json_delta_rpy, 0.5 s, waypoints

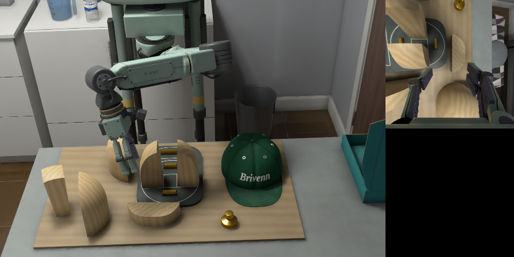R 727 -51 970, 23 25 -94, 97 -6 23, 75. Base. Camera 1820 138 1898, -80 -1 -60, 1 100 -4

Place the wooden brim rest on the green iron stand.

{"arm": {"position": {"x": 66.2, "y": 21.7, "z": -64.8}, "rotation": {"roll": 10.8, "pitch": 11.4, "yaw": 2.6}}}
